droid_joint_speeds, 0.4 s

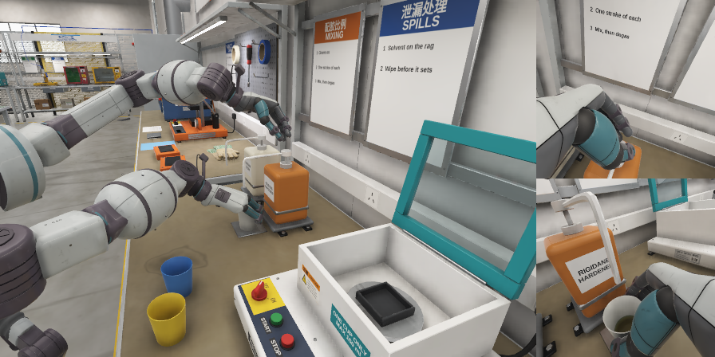R joints 124 -16 -92 79 -143 67 -52, 686 542 59, 8 65 -75, 99 -13 0, 63, tips 22 15 153, 30 99 155, 6 98 155. L joints 32 111 15 104 67 -64 119, 772 624 313, 64 -16 -75, -23 -97 1, 13, tips 21 -41 153, 30 -74 155, 6 -75 154. Torso joints 245. Camera 1091 -210 521, -37 85 -37, 92 40 0

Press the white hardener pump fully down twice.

[0.00, 0.00, 0.00, 0.00, 0.00, 0.00, 0.00, 0.31, 0.000, -0.020, 0.002, 0.000, 0.021, 0.000, 0.000, 0.023, 0.000, -0.14, -0.01, 0.00, 0.02, -0.11, 0.09, 0.12, 0.89, 0.000, 0.000, 0.000, 0.000, 0.000, 0.000, 0.000, 0.000, 0.000, 0.000]
